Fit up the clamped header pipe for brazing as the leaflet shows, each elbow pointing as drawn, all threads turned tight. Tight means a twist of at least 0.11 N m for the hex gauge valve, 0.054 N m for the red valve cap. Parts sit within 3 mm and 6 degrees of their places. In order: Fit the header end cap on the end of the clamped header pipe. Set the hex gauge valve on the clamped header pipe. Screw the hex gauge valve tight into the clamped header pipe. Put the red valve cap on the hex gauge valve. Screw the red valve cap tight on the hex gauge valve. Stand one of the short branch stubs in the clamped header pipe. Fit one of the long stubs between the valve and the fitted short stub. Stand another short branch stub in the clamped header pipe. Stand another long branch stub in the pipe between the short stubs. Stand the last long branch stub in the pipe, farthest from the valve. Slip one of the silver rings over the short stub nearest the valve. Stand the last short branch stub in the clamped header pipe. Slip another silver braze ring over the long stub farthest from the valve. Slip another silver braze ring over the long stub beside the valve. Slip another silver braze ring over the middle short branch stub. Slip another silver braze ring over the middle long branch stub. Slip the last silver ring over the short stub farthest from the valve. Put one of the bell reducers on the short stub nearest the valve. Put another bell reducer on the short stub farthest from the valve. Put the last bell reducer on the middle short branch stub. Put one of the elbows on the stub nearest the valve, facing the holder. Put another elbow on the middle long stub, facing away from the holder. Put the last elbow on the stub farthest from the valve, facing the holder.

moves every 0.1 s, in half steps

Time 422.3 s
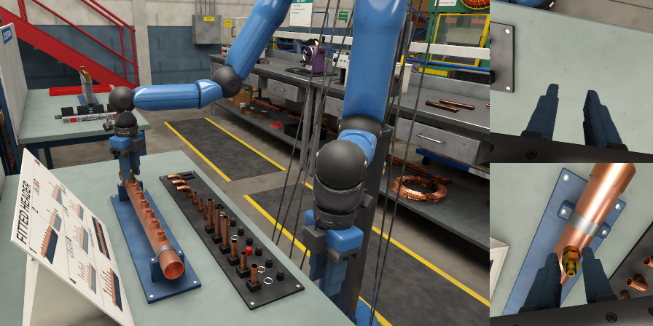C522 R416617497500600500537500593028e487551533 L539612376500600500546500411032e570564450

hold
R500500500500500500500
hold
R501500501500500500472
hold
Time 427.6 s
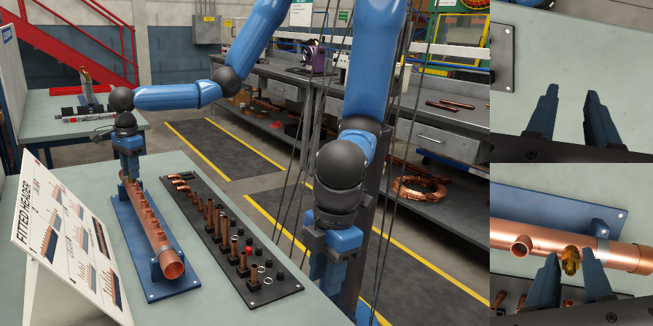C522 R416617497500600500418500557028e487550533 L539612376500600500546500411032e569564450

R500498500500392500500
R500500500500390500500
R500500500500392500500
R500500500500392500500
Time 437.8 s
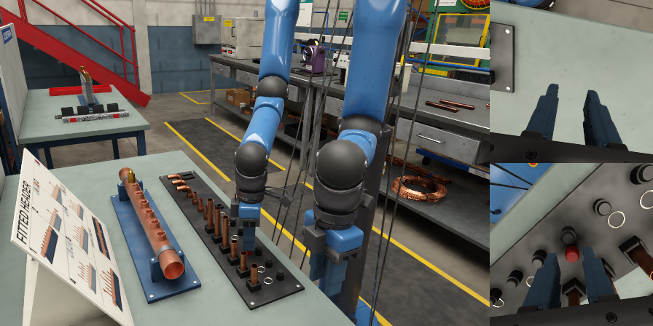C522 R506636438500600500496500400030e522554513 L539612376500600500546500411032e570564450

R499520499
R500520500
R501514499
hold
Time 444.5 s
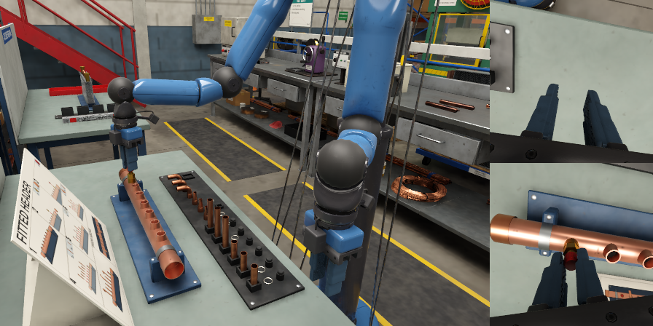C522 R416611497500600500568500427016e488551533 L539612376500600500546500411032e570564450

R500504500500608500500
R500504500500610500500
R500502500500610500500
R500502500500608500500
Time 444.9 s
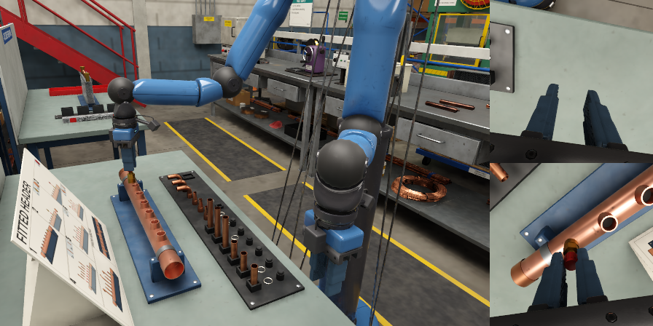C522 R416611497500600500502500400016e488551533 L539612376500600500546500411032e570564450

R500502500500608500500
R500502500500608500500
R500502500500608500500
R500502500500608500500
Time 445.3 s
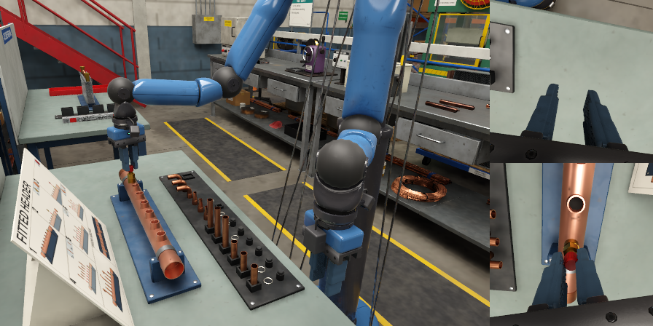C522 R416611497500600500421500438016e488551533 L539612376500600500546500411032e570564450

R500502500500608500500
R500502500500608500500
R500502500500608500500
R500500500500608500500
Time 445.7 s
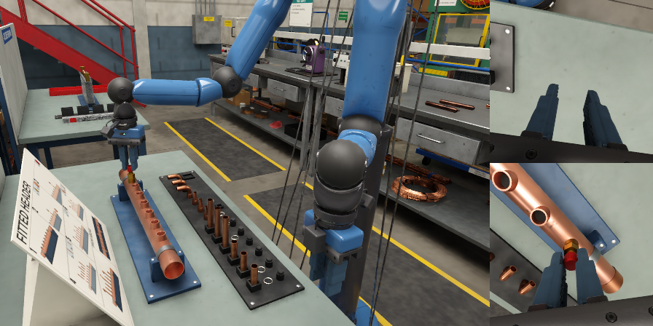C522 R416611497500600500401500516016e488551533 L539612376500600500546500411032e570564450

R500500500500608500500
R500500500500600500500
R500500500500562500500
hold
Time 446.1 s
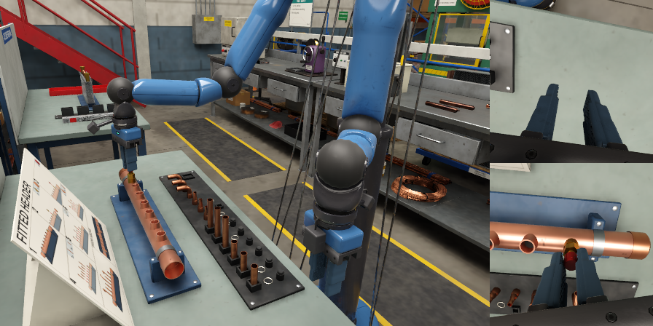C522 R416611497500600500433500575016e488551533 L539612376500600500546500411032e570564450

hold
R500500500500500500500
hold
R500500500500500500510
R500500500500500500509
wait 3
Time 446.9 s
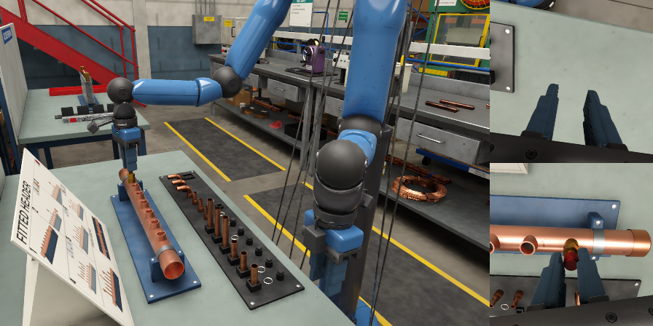C522 R416611497500600500434500575026e487551533 L539612376500600500546500411032e570564450

hold
R500500500500492500500
R500500500500454500500
R500500500500414500500
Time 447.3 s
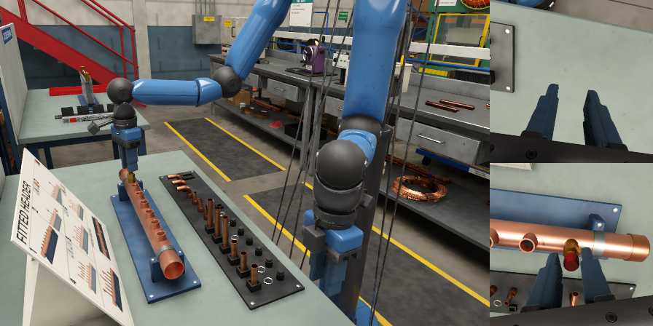C522 R416611497500600501423500564025e487551533 L539612376500600500546500411032e570564450

R500498500500396500500
R500498500500392500500
R501500501500392500500
R501500501500392500500
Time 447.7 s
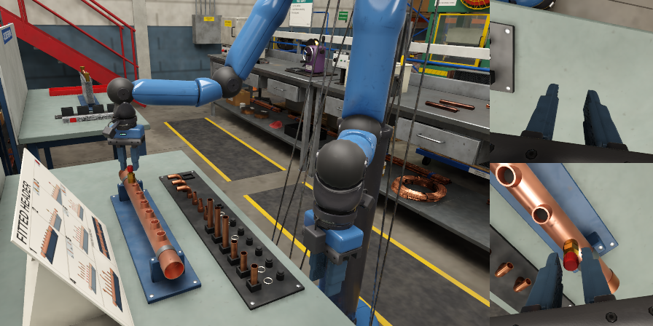C522 R416611497500600501401500489025e488551533 L539612376500600500546500411032e570564450

R500500500499392499500
R500500500499394499500
R500500500500394500500
R500500500500392500500
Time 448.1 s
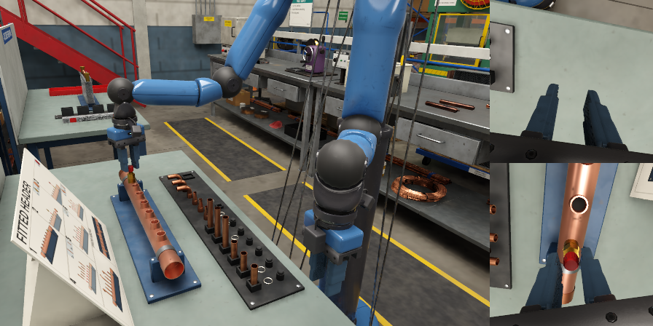C522 R416611497500600500433500426025e488551533 L539612376500600500546500411032e570564450

R500498500500392500500
R500498500500392500500
R501500501500392500500
R500500500500392500500
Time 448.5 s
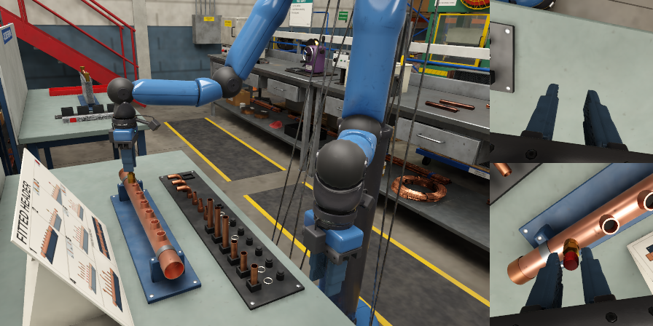C522 R416611497500600500519500402025e488551533 L539612376500600500546500411032e570564450

R500500500500392500500
R500500500500392500500
R500500500500392500500
R500498500500394500500
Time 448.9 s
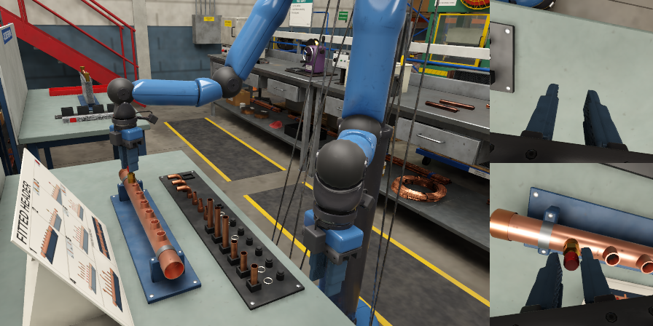C522 R416611497500600500585500448025e488551533 L539612376500600500546500411032e570564450

R500498500500392500500
R501500501500392500500
R501500501500392500500
R500500500500394500500
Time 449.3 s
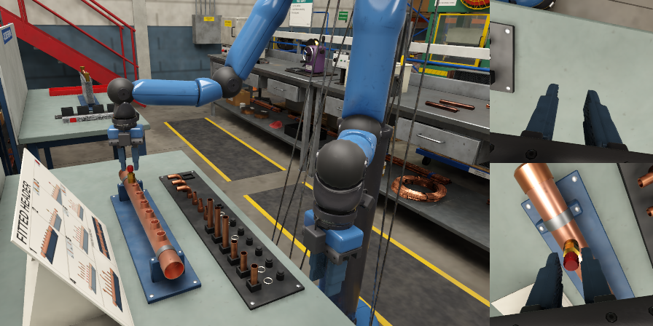C522 R416611497500600500596500528025e488551533 L539612376500600500546500411032e570564450

R500498500500394500500
R500498500500392500500
R500500500500392500500
R500500500500392500500
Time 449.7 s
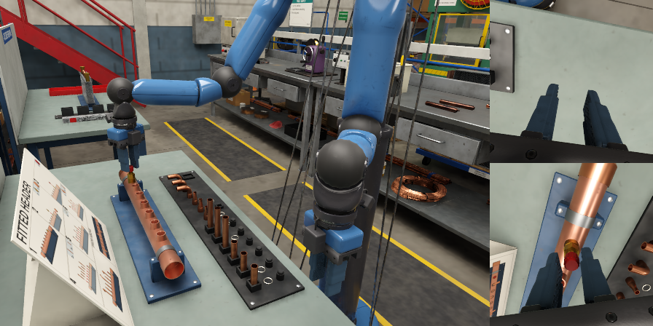C522 R416611497500600500545499589025e487551533 L539612376500600500546500411032e570564450

R500500500500392500500
R500498500500400500500
R500498500500438500500
hold
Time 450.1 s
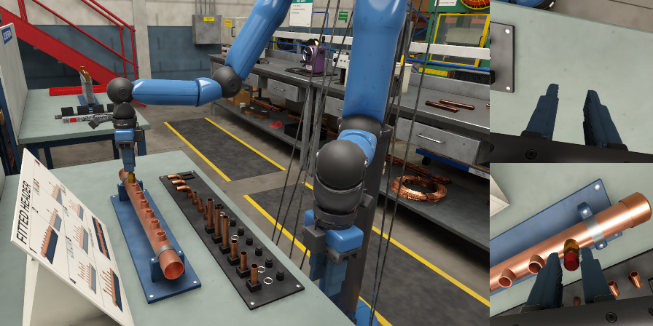C522 R416611497500600501479499598025e487550532 L539612376500600500546500411032e570564450

hold
hold
R501500501499500499475
hold
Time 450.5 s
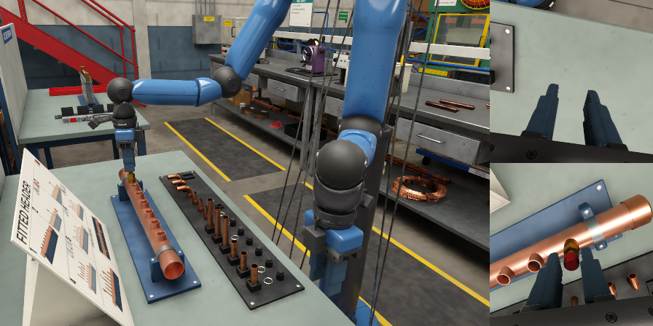C522 R416611497501600500478500597025e487551533 L539612376500600500546500411032e570564450

hold
R500500500
hold
hold
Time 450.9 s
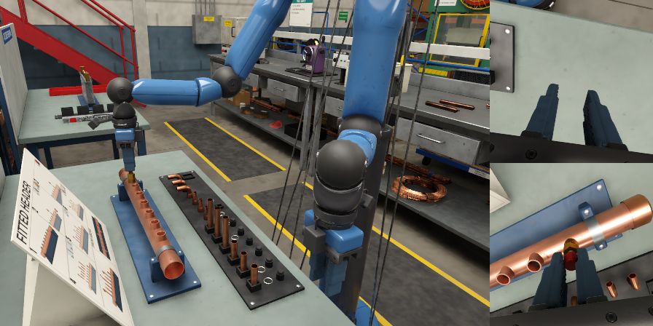C522 R416611497501600500478500597016e487550533 L539612376500600500546500411032e570564450

R500500500500524500500
R500500500500568500500
R500500500500598500500
R500500500501606501500
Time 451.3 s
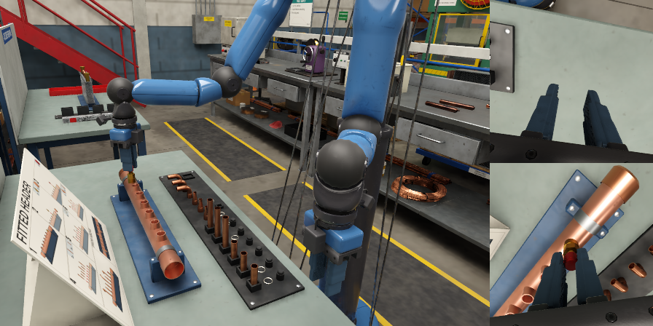C522 R416611497501600500522500598016e487551533 L539612376500600500546500411032e570564450

R499500501501608501500
R499500501500608500500
R500500503500608500500
R500500503500608500500
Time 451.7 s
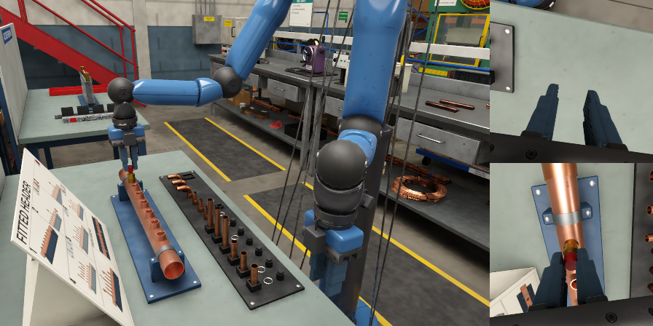C522 R416611497500600500591500541016e488551533 L539612376500600500546500411032e570564450

R501500501500608500500
R501500501501608499500
R501500501501608499500
R501500501500608500500
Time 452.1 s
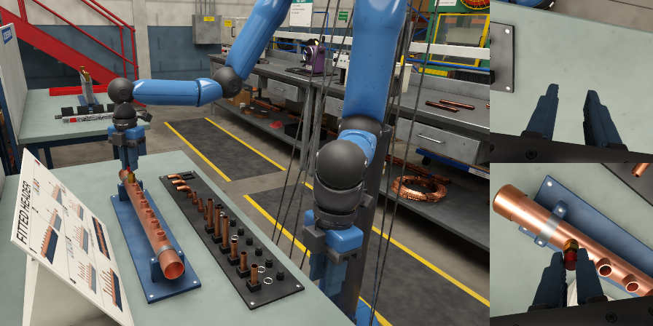C522 R416611497500600500595500470016e488551533 L539612376500600500546500411032e570564450

R501500501500608500500
R501500501501608499500
R501500501501606499500
R503500503500606500500
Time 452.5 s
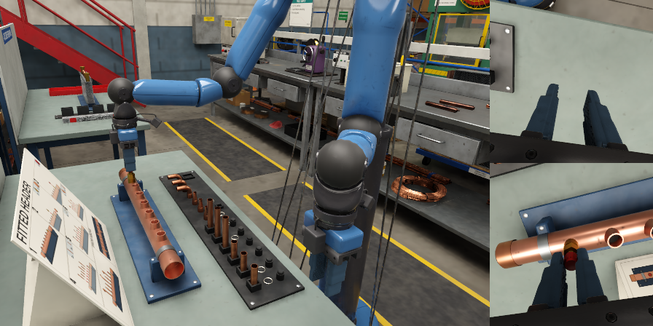C522 R416611497500600500533500406016e488551533 L539612376500600500546500411032e569564450

R501500501500608500500
R503500500500608500500
R503500500500608500500
R503500500501608499500
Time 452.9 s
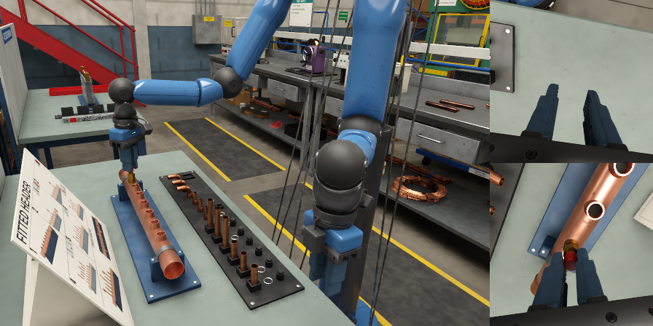C522 R416611497499600500453500412016e488551533 L539612376500600500546500411032e569564450

R503500500501608499500
R503500500500608500500
R503500500499608499500
R503500500499608499500
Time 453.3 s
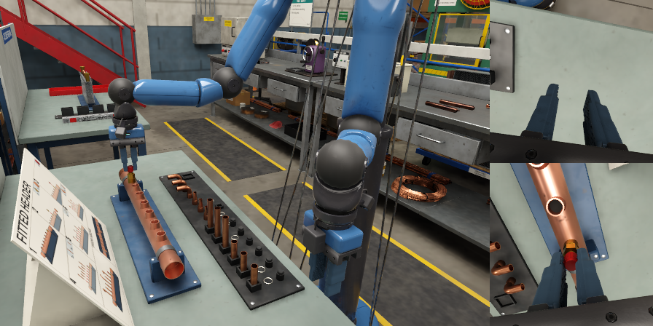C522 R416611497499600500403499475016e488551533 L539612376500600500546500411032e569564450

R503500500501608499500
R501500499501608499500
R501500499499606499500
R500500500499608499500
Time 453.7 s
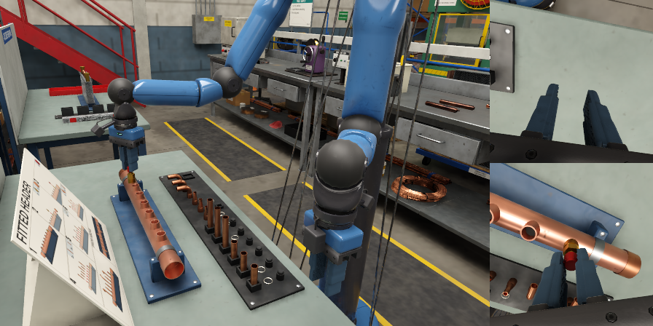C522 R416611497500600500416500554016e488551533 L539612376500600500546500411032e570564450

R500500500500584500500
R500500500500540500500
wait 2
R501500499500500500510
R501500499500500500509
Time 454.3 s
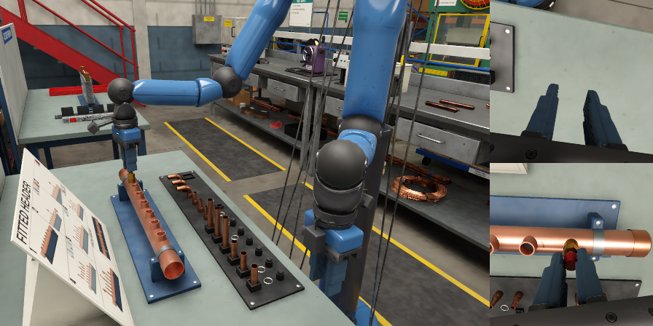C522 R416611497500600500435500576016e488551533 L539612376500600500546500411032e570564450

hold
hold
hold
hold
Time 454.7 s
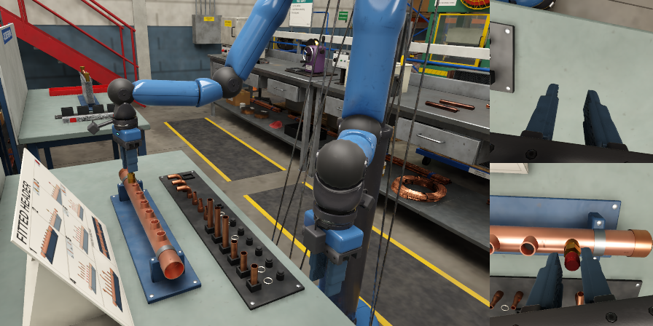C522 R417611496500600501435500576025e488551533 L539612376500600500546500411032e570564450

R499498501500492500500
R499498501500454500500
R501500501500414500500
R501500501500396500500
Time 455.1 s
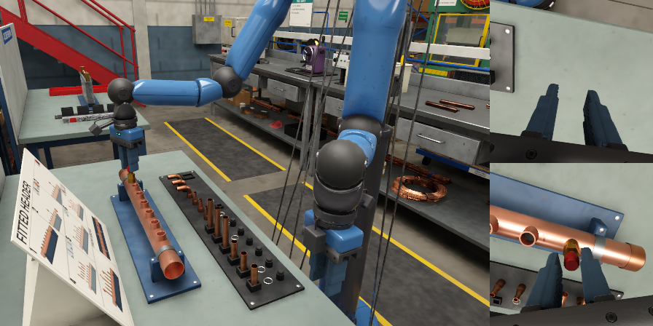C522 R416611497500600501413500549025e488551533 L539612376500600500546500411032e570564450

R500500500500392500500
R500500500500392500500
R500498500500392500500
R500498500500392500500
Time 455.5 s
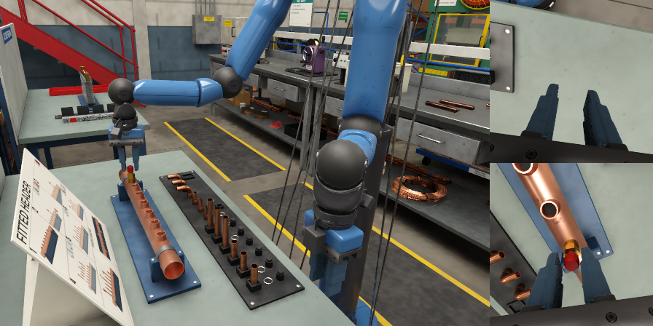C522 R416611497499600500405500469025e488551533 L539612376500600500546500411032e570564450

R500500500500392500500
R500500500500392500500
R500500500500392500500
R500500500500392500500
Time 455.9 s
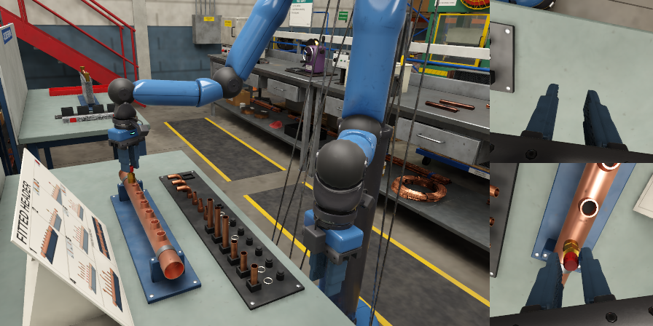C522 R416611496499600500459500409025e488551533 L539612376500600500546500411032e570564450

R501500501500394500500
R501498501500394500500
R500498500500392500500
R500500500500392500500
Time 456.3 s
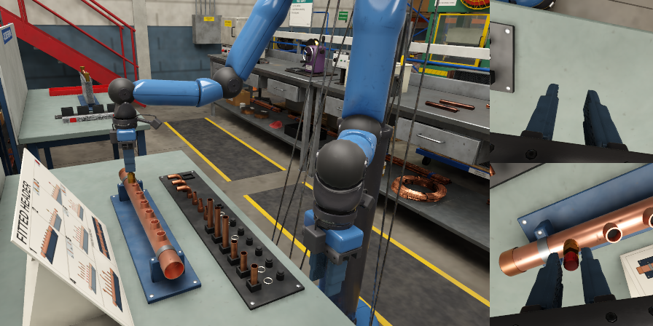C522 R416611497500600499529500404025e488551533 L539612376500600500546500411032e570564450

R500500500500392500500
R500500500500392500500
R500500500501392501500
R500500500501392501500
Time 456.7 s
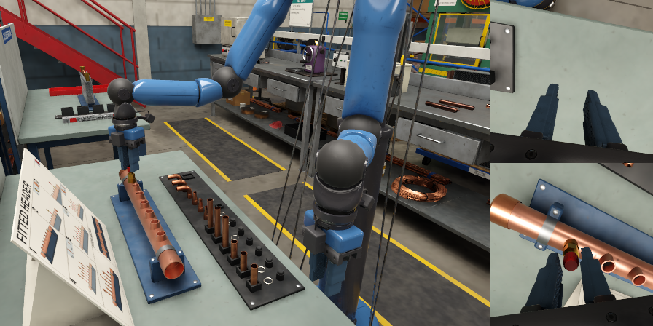C522 R416611497500600500594500467025e488551533 L539612376500600500546500411032e570564450

R500498500500392500500
R500498500500392500500
R501500501500394500500
R501500501500394500500
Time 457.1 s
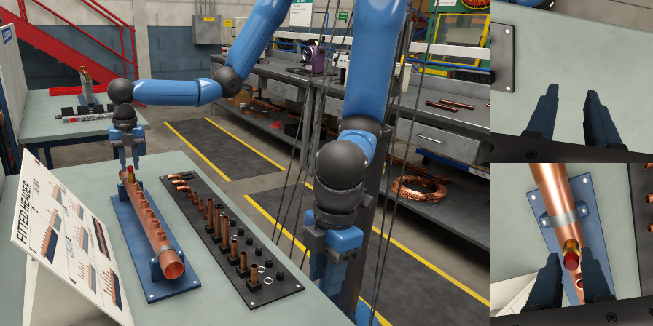C522 R416611497500600500588500547025e488551533 L539612376500600500546500411032e570564450

R500500500500392500500
R500498500500392500500
R500498500500392500500
R500500500500392500500
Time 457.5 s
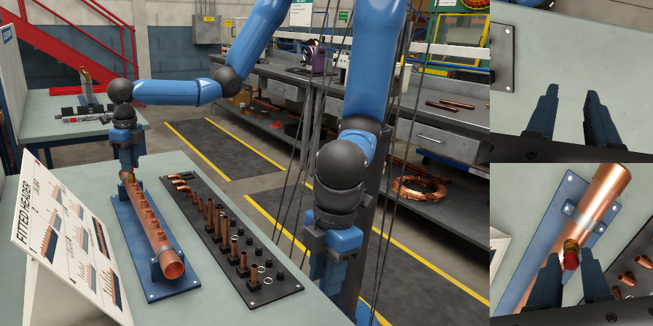C522 R416611497500600500525499597025e488551533 L539612376500600500546500411032e570564450

R500500500499400501500
R500498500499438501500
hold
hold
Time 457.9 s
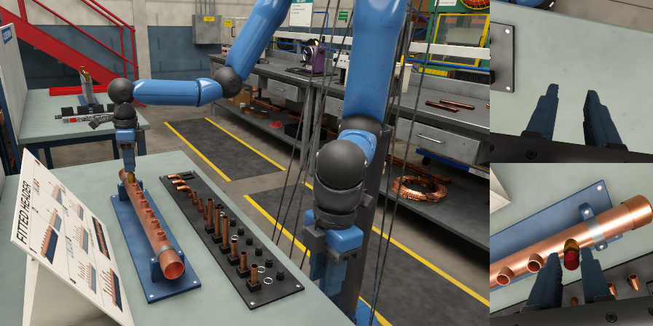C522 R416611497500600500477500597025e488551533 L539612376500600500546500411032e570564450

R500500500500500500500
hold
R500500500500500500475
hold
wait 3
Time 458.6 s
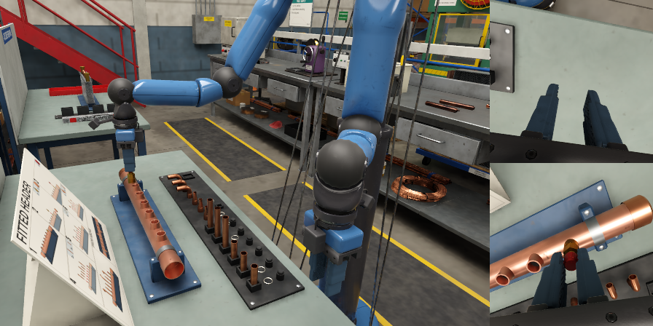C522 R416611497500600500477500597017e488551533 L539612376500600500546500411032e570564450

hold
R500500500500508500500
R500500500500546500500
R500500500500586500500
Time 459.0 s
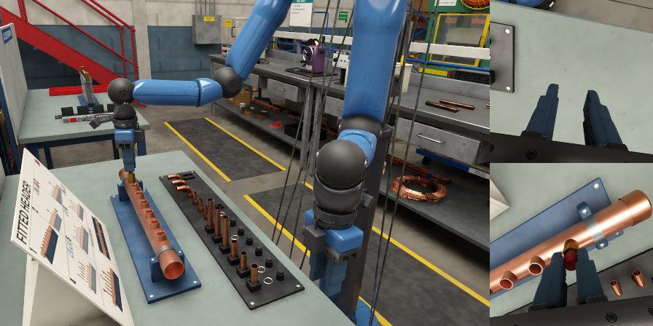C522 R416611497500600500484500599016e488551533 L539612376500600500546500411032e570564450

R500500500500604500500
R500500500500608500500
R500500500500608500500
R500500500499608499500
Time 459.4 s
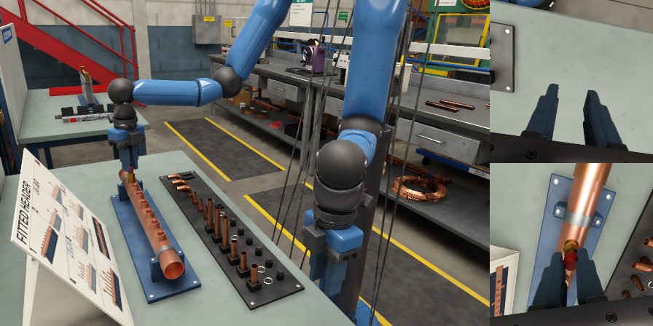C522 R416611497500600500567500574016e488551533 L539612376500600500546500411032e570564450

R500500500499608499500
R500500500500608500500
R500500500500606500500
R500500500499608499500
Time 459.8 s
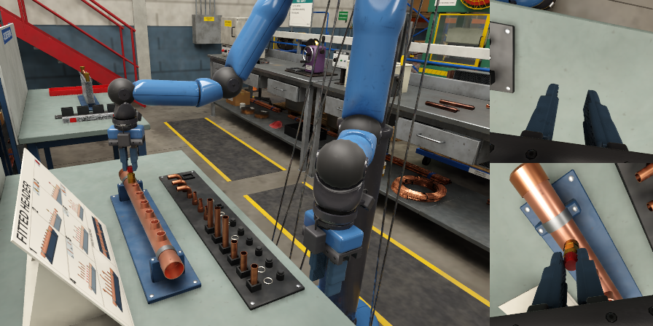C522 R416611497500600500600500501016e488551533 L539612376500600500546500411032e570564450

R500500500499608499500
R500500500500608500500
R500500500500608500500
R500500500499608499500
